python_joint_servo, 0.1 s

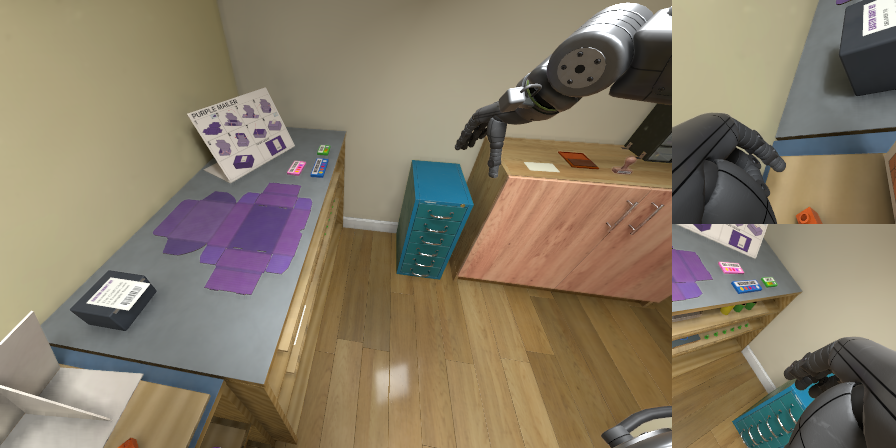R joints -10 123 19 108 104 -53 32, 503 -348 415, 0 0 -100, 100 0 0, 81, tips 13 -10 103, 18 89 104, 3 90 105, -11 90 102, -24 88 86. L joints 70 90 -105 75 123 -20 -17, 424 611 85, 5 -15 -99, -96 -29 0, 39, tips 13 -4 104, 13 -75 105, 5 -36 63, -8 -33 56, -18 -33 50. Torso joints 752. Base. Head -12 43. Camera 134 -16 648, 72 -15 -68, -20 -98 0
right.servo_j([-0.183, 2.143, 0.326, 1.882, 1.809, -0.918, 0.561])
right.gripper.move(0.081)
right.move_thumb(0.013, -0.010, 0.103)
right.move_index(0.018, 0.089, 0.104)
right.move_middle(0.003, 0.090, 0.105)
right.move_ring(-0.011, 0.090, 0.102)
right.move_little(-0.024, 0.088, 0.086)
left.servo_j([1.215, 1.574, -1.825, 1.315, 2.147, -0.354, -0.301])
left.gripper.move(0.039)
left.move_thumb(0.013, -0.004, 0.104)
left.move_index(0.013, -0.075, 0.105)
left.move_middle(0.005, -0.036, 0.063)
left.move_ring(-0.008, -0.033, 0.056)
left.move_little(-0.018, -0.033, 0.050)
torso.move(0.752)
base.move(0.000, 0.000, 0.000)
head.move(-0.204, 0.743)

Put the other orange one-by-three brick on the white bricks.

left.servo_j([1.157, 1.532, -1.852, 1.246, 2.352, -0.311, -0.520])
left.move_middle(0.005, -0.037, 0.062)
left.move_ring(-0.009, -0.033, 0.055)
left.move_little(-0.017, -0.033, 0.049)
